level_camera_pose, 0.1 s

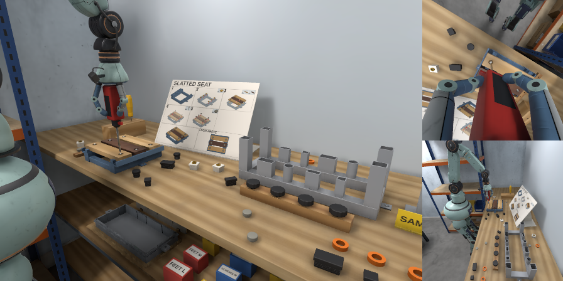R -306 155 803, -4 100 4, -76 -5 64, 39, tips 0 -24 144, 26 13 145, -24 16 145. Base. Camera 354, 0 30 95, 100 2 0
R423539451496600504424495564039t500500500i500500500m500500500 B500500500

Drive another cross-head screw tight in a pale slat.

R423541451496600504424495565025t500539474i450475454m547470454
